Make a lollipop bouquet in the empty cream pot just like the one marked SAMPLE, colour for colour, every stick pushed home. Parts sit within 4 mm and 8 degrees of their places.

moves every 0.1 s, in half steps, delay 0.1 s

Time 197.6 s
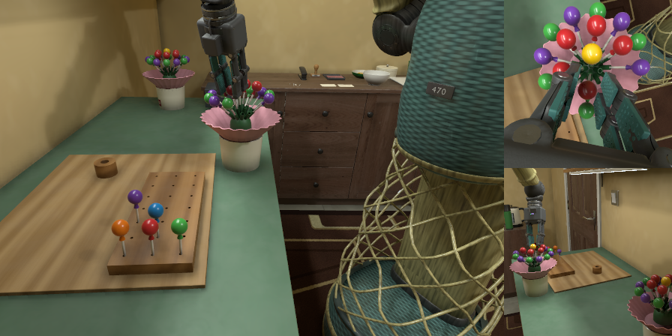C528 R491542428513593533588505452029e539405473

R498486494
R494472487
R488460479498498501500
R481466462496494501500
R469492445492488503500
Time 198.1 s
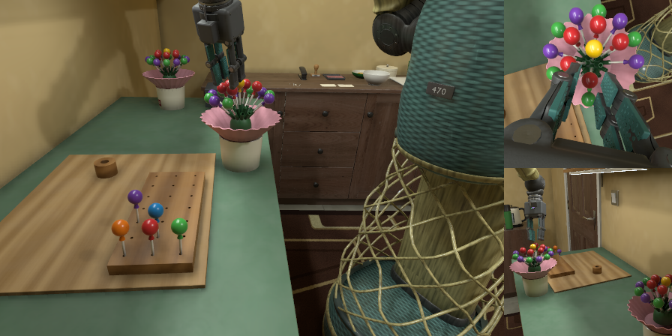C528 R488534423511594532589505454029e540404473

R460518431489482504500
R454534421484478503500
R453540417482476504500e453534480
R451542417483476506500e453538480
R453542417483478506500e455538479
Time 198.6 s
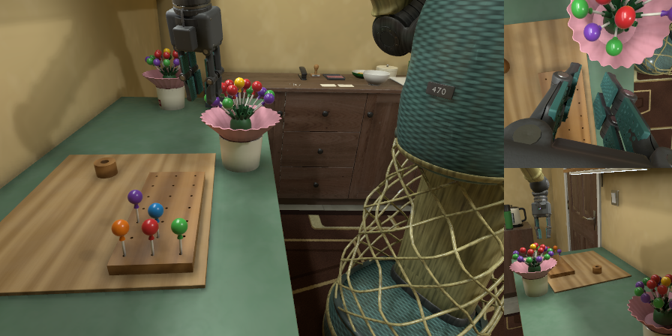C528 R474543400502598520596504474029e529413466

R452542415481478506500
R450542416481476506500
R452542415481476506500
R452542415481476506500
R453540417483476506500
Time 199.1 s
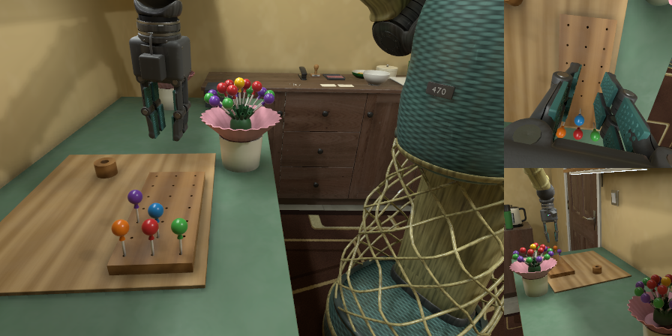C528 R462552379495600505600505492029e516425458

R455542423483478506500
R462548433485482505500
R473548452489486504500
R487542475492492503500
R495530491e488514502
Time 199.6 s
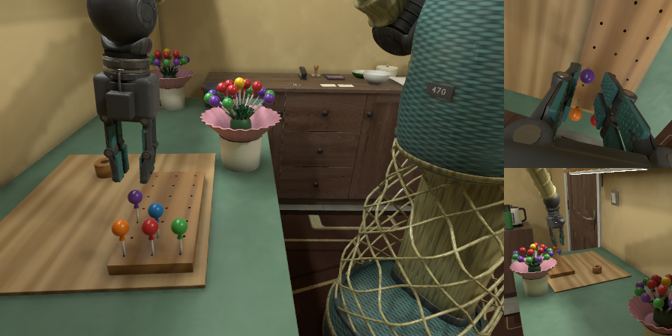C528 R453563364492600494600508506029e507438452

R500516500
hold
hold
hold
R500510500
R500518500
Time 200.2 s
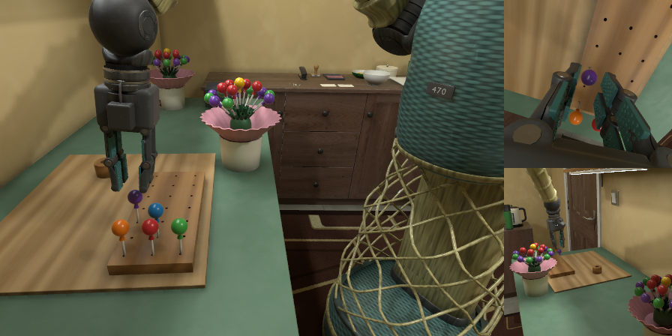C528 R453565364492599493599509506029e506439452

R499524498
R500526500
R502524499
R502520499
hold
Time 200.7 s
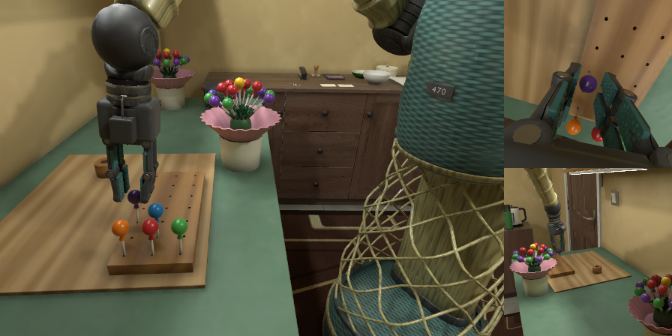C528 R453571364492599493599508506029e505442450

hold
R500502500500500500483
hold
hold
R502502499
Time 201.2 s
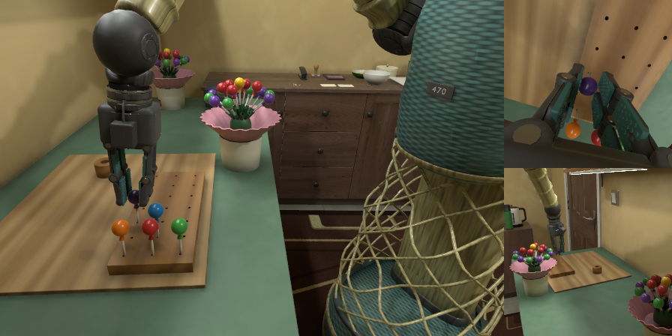C528 R453572364492599493599508506019e505443450

R502500499
R502486499500500500492
R503470503
R507448508503500501500
R516436516506500500500
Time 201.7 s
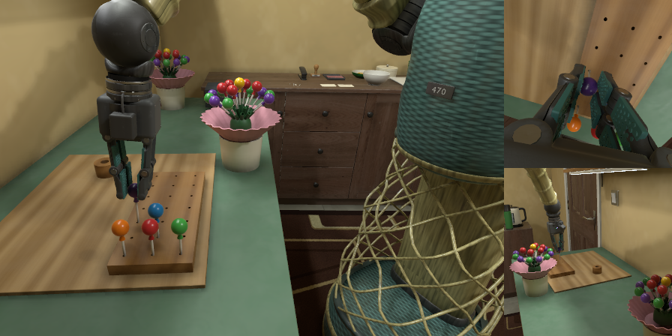C528 R454565365491599493599509506019e507438452

R537440534517498501500
R559452554528496501500e557438500
R571458565534496501500e566438490
R576460569539498502500e570440482
R577464571540498501500
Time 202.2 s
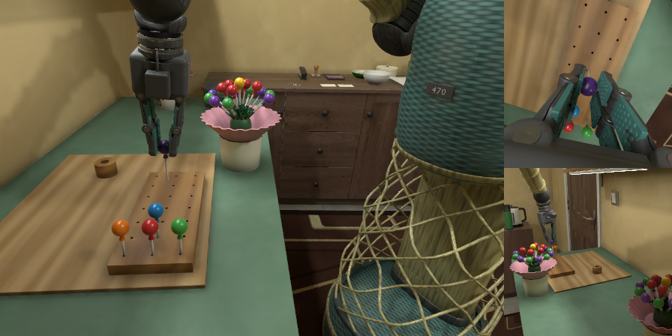C528 R469552379490598517599509511019e522423451

R577464571540496501500
R578464573540496501500
R580462572539498502500
R579464570539498502500e573462479
R574466570539498502500e568468481
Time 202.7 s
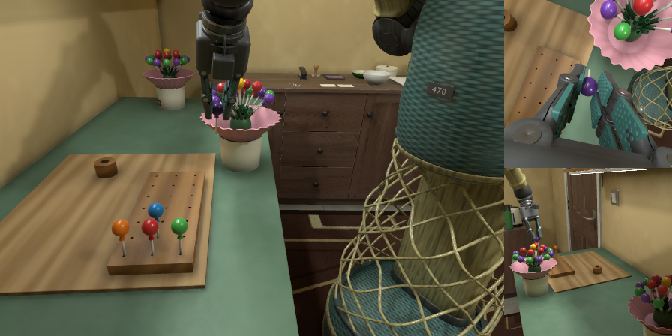C528 R491541399487586549598506517019e542410445

R560480564534498501500e556476483
R543496557525498500500
R521514544515500499500
R504522530
R499518515502500499500
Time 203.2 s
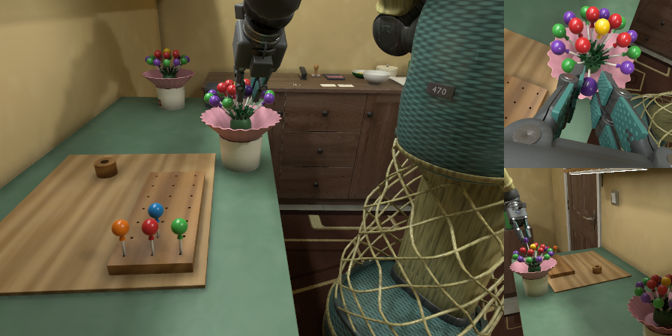C528 R500541412485576564598503519019e550408441

hold
hold
hold
hold
R499504504
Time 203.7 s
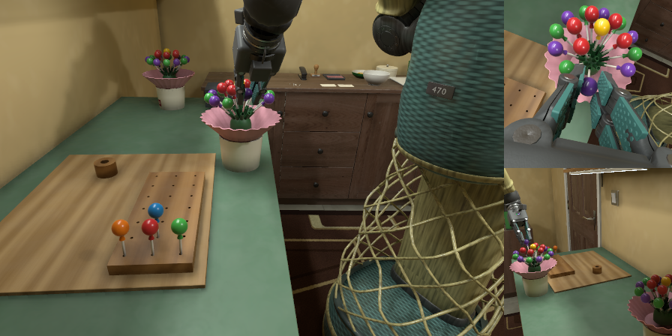C528 R500541413485575564598503519019e550408441

R501506508
R501508508
R502508506
R501508504
R501508502
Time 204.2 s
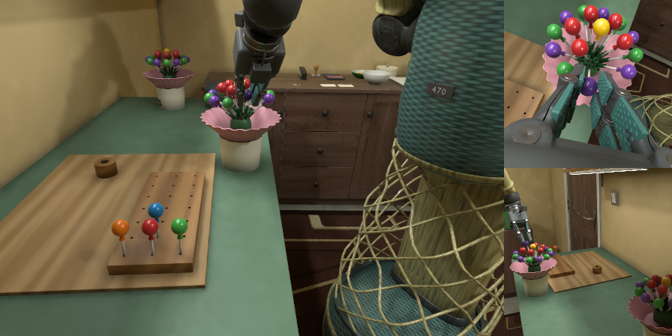C528 R500543415485575564598503519019e549408441

R499510504
R498510507
R499510509
R501510508
R500510506
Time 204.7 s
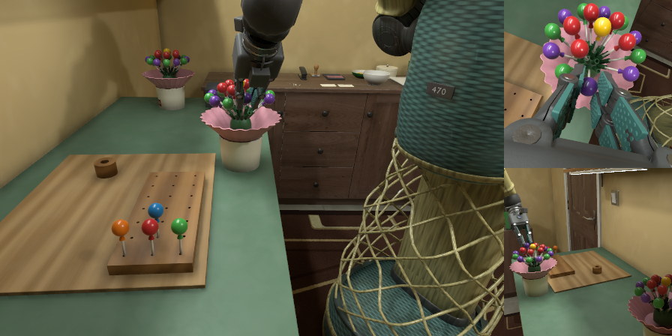C528 R500545416485575564598503519019e548409441

R500510506
R500510506
R500510506
R500508506
R499508504
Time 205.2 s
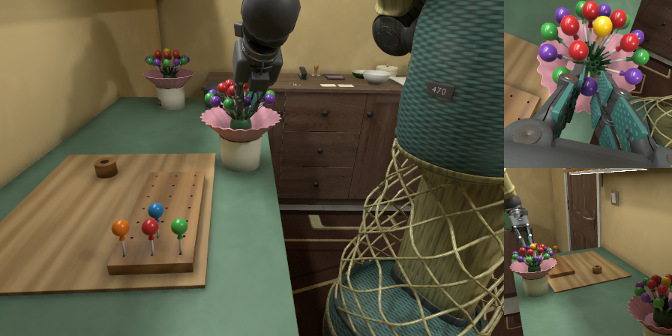C528 R500547418485575564598503519019e547409441

R499508504
R500502500
hold
hold
hold
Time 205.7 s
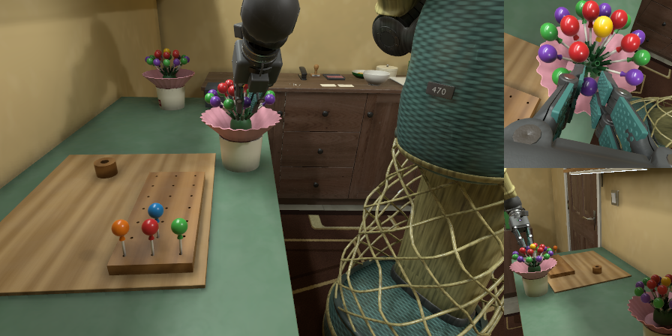C528 R499548418485575564598503519019e547409441

hold
hold
R494502500500510500500
R487502498500522500500
R480502498500530500500
R478504499500534500500
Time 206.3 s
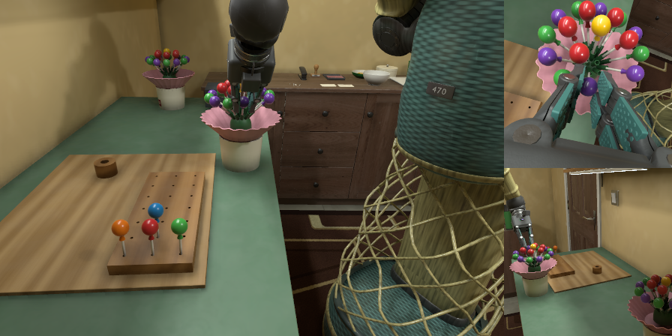C528 R497547418495575565600503505019e544412440

R477504501500534500500
R478502503501532502500
R479504505501532502500
R477504508501534502500
R480504509500530500500
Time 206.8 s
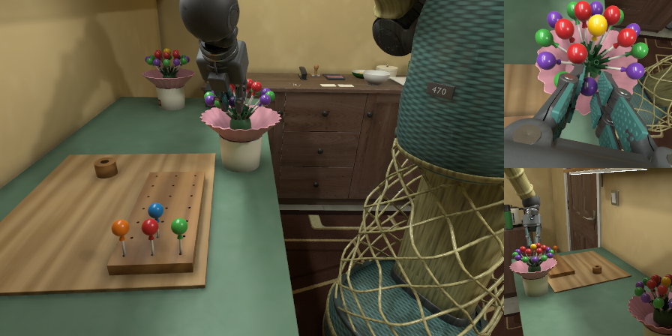C528 R491547418516575564596503472019e536417441

R484504510500524500500
R492504507501514502500
hold
hold
R500502500500500500500
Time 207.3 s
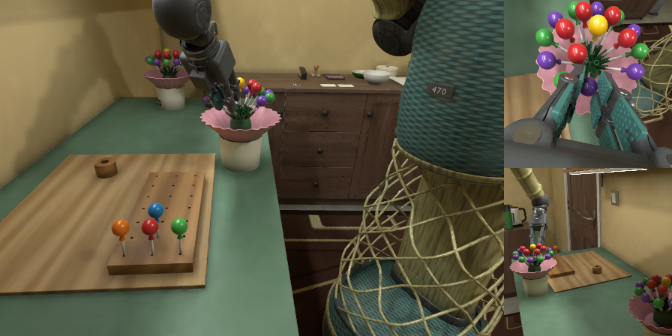C528 R489547419523575561592503461019e533418442

hold
hold
hold
R502502499500500500510
hold
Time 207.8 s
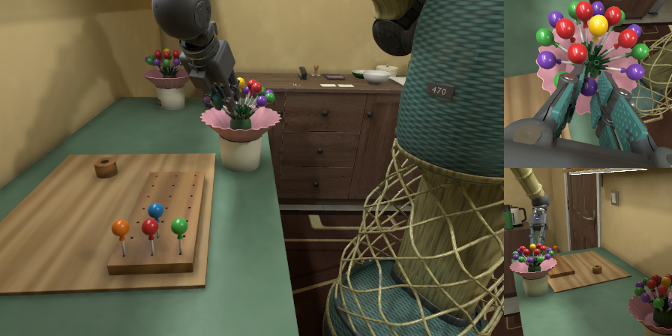C528 R489547419524576561592503461021e533418442

hold
hold
R500500500
R496494495501498502500
R494486487
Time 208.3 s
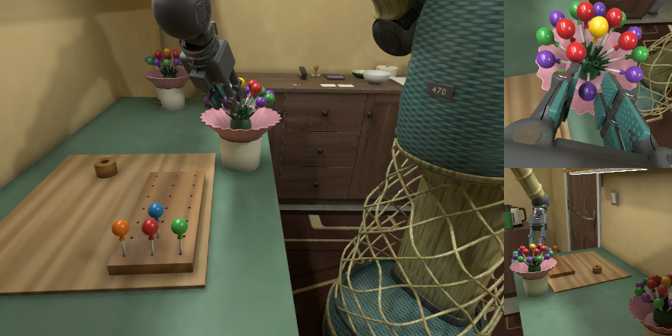C528 R488546419523576561592503461029e533418442

R490474470498498501500
R485468450494496500500
R485484431486490503500
R487506418479486505500
R487522412473484507500
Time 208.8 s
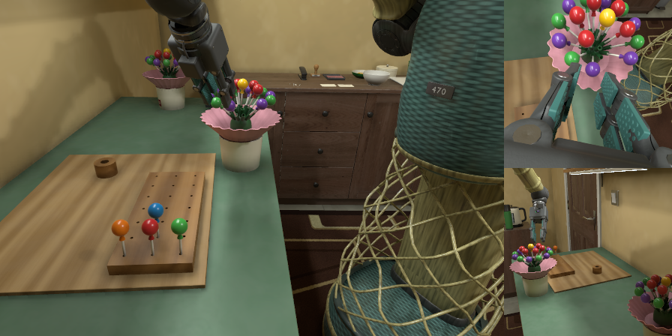C528 R485542404517582555594502467029e534418440

R488530409471482508500
R488532409469480508500
R488530409468480507500
R488528409468482507500
R489532411468482507500
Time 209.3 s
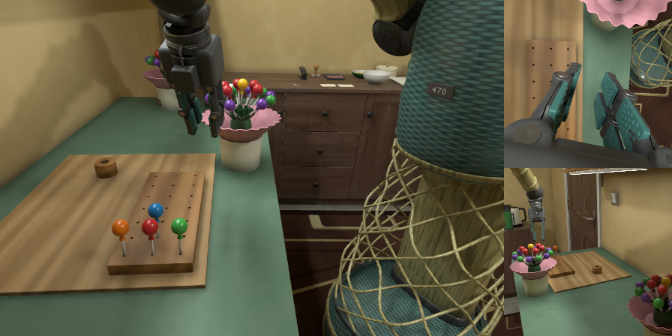C528 R481550377503595530599502485029e531422438

R489532411469482508500e480514503
R490530408469482508500
R488530409468480507500
R488530409468480507500
R489534419471484508500
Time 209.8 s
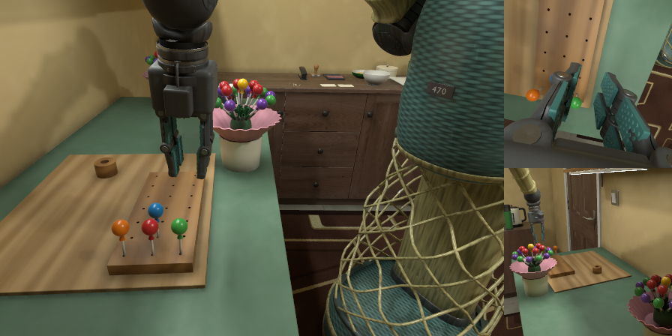C528 R477556355495600506600505500029e525428436

R492540433475486506500
R495542455482490504500
R497536480
R501524496
hold
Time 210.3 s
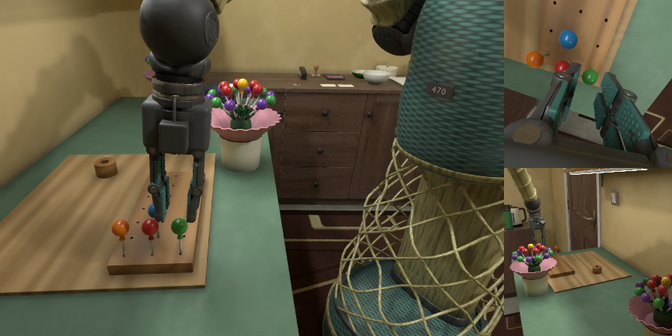C528 R476565345492599494599509506029e521434432

hold
hold
R500510500
R501518502
R501524502
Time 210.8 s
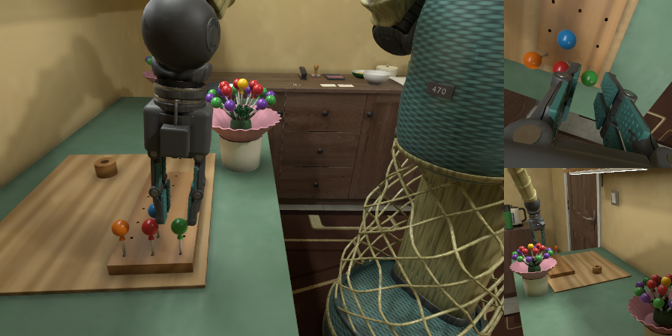C528 R476567345491599493599509506029e520435432

R501526502
R503524501
R502520499
R500512500
hold
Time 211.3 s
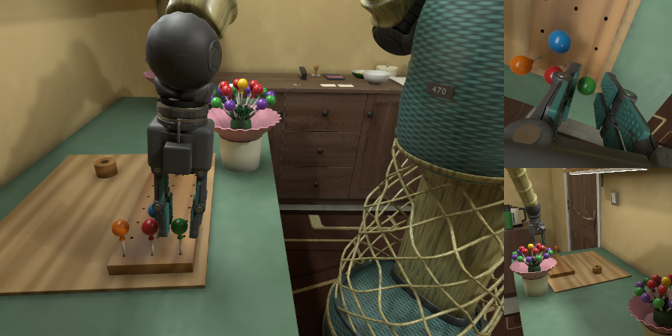C528 R476572345491599493599509506029e519437430

hold
R500500500500500500482
hold
hold
hold
R502500499
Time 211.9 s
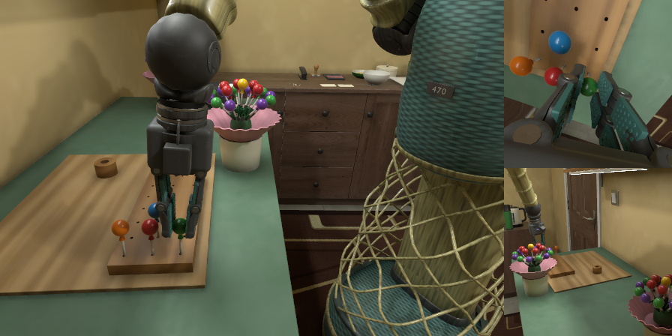C528 R476572345491599493599509506019e519437430

R502486499
R503470503
R506448511502500499500
R510436522506500500500
R519440550517500501500
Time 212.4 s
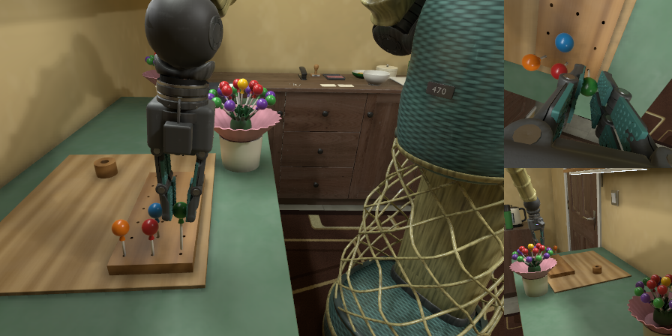C528 R477561347491599495599509506019e523431434

R531454578528498501500e543450521
R534462594534498501500
R536464600539498502500
R537464602540498501500
R539466601540498501500
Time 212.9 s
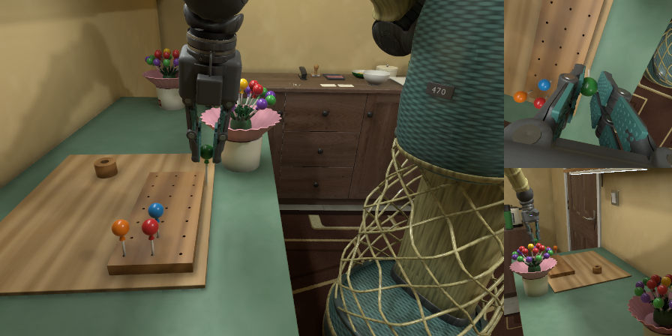C528 R487550372489597524599508511019e536418438

R537466602540500501500
R537464602539500502500
R539464601539498502500e554468503
R536466600539498502500
R530480593534500501500
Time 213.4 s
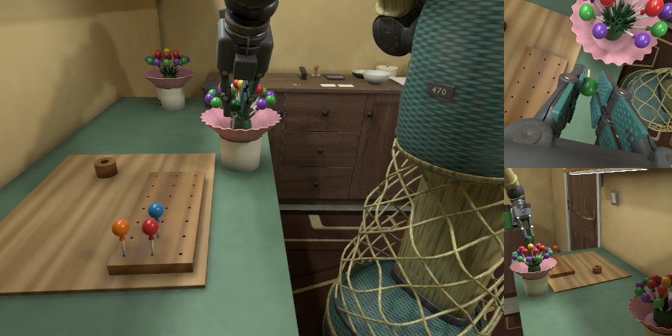C528 R497540400487583554599506515019e551409438

R523496581527500499500
R511512557516500499500
R501522534
R499518515
hold
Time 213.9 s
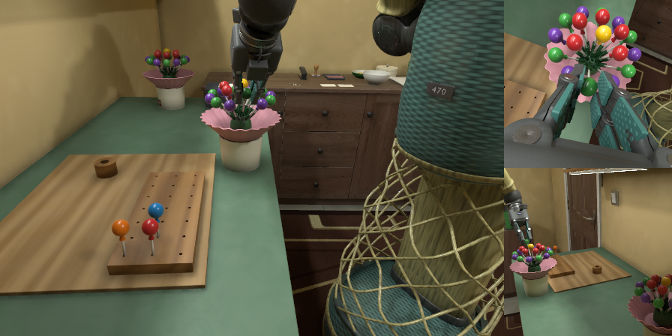C528 R499542413488575564599503515019e554408437

hold
hold
hold
R503504501501498502500
R507506502503498503500
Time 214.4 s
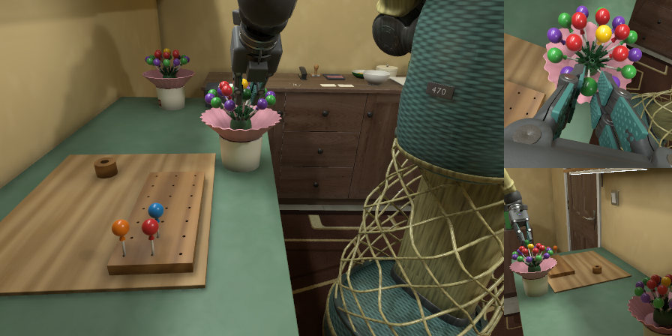C528 R500542413487575565599503516019e554408437

R507508502504498505500
R504508501
R501508502
R499510504
R499510504
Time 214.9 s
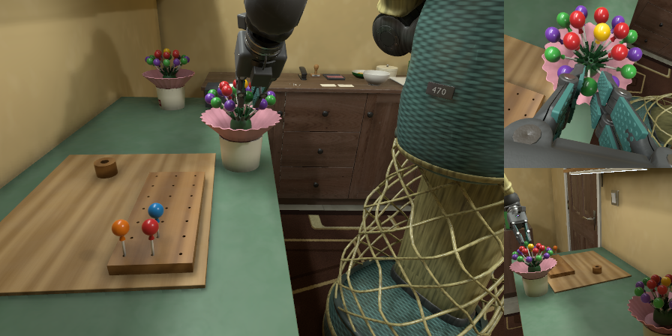C528 R500544414485574566598505517019e555409434

R499510504
R500510506
R501510508
R501510508
R498510507
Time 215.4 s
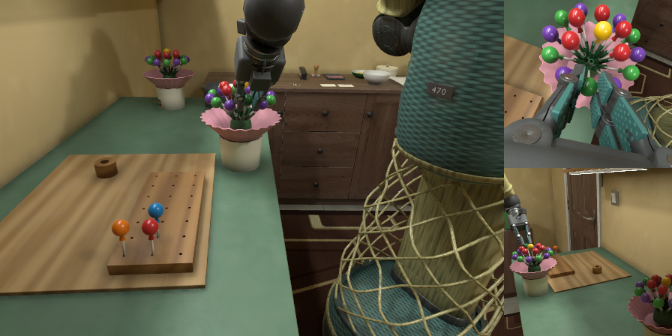C528 R500546416485574566598505517019e555409434

R498510507
R498510507
R498510507
R499508504
R499506504
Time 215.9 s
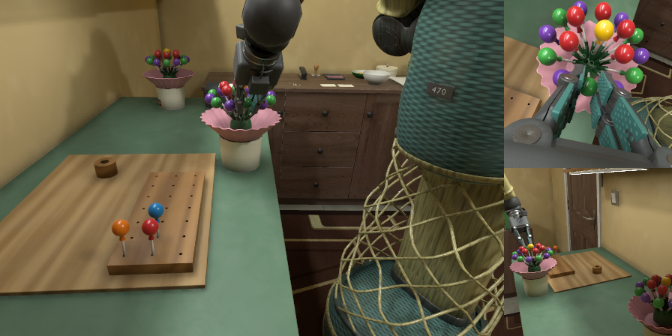C528 R500548418485574566598505517019e554410433

R499506504
R500502500
hold
hold
hold
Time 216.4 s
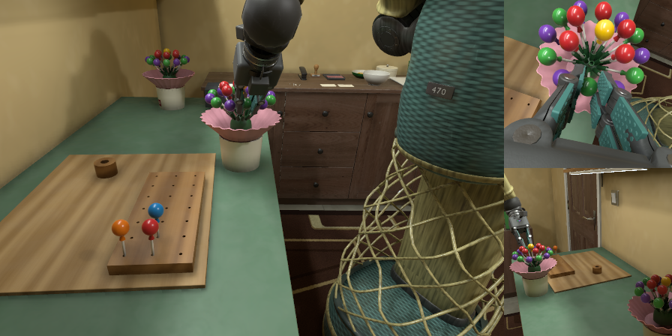C528 R500548418485574566598505517019e554410433

hold
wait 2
R497502499500504500500
R494502500500510500500
R491502499500514500500
R491502499500514500500
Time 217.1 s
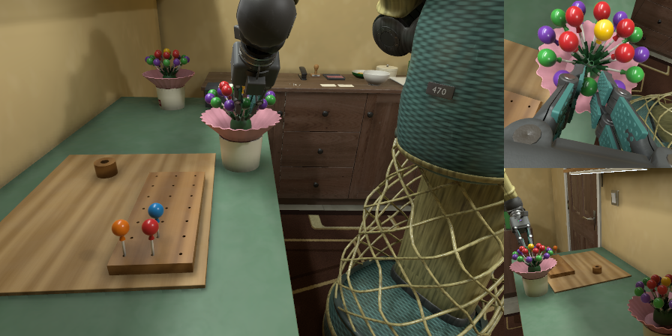C528 R499548417489574566599505510019e552411433

hold
R498502501
hold
hold
hold
R500504500500500500510
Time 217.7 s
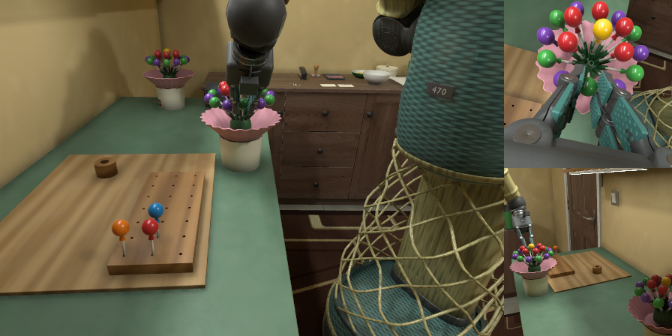C528 R498548417491574567600505507019e551411433

hold
hold
hold
R501496496
R502486487
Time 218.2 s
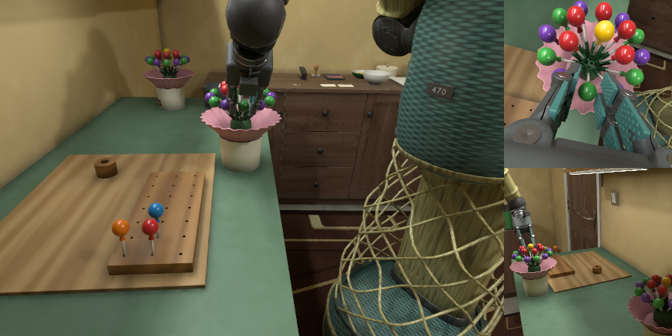C528 R498548417492574567600505507029e551412433

R502472470
R500458451498500501500
R494456432492500501500
R482468417485500499500
R467490410477500500500
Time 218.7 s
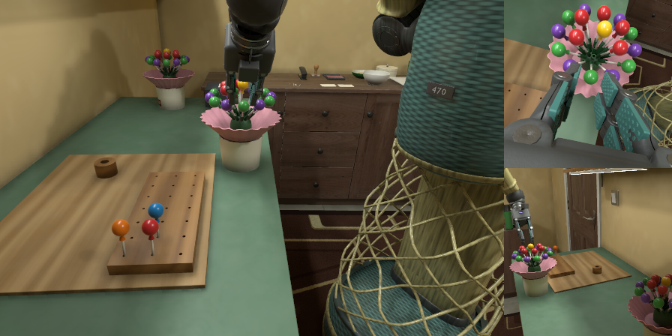C528 R497538405491577564600506507029e553410434

R456512407470498500500
R451526407466498499500e448520516
R450532409464498500500e442524516
R449534412464498500500e446526514
R450532409464496500500e447530512
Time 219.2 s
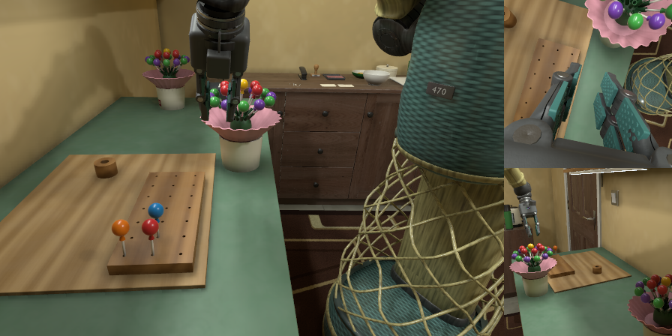C528 R485542379491591539600507507029e539417435

R450532409464496500500e447532512
R450532409462498500500e447534512
R451536411463498502500e446538510
R451540413465498501500
R459552423468498500500
